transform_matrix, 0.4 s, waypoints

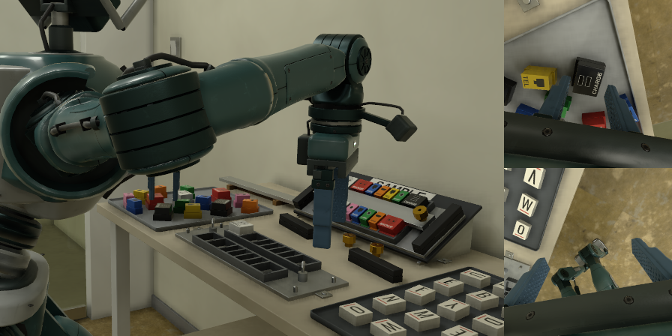R 370 -345 212, 0 0 -100, -52 -86 0, 110. L 241 435 64, -1 0 -100, -97 25 1, 47. Base. Camera 79 -1062 435, 24 95 -19, 97 -24 3
right matrix: 0.856 -0.517 0.004 0.370 -0.517 -0.856 0.000 -0.345 0.004 -0.002 -1.000 0.212; gripper: 0.110
left matrix: -0.253 -0.967 -0.012 0.241 -0.968 0.253 0.004 0.435 -0.001 0.013 -1.000 0.064; gripper: 0.047
base: 0.000 0.000 0.000

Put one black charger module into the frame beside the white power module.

right matrix: 0.856 -0.517 0.004 0.370 -0.517 -0.856 0.000 -0.345 0.003 -0.002 -1.000 0.212
left matrix: -0.252 -0.968 -0.014 0.241 -0.968 0.252 0.004 0.435 0.000 0.014 -1.000 0.035
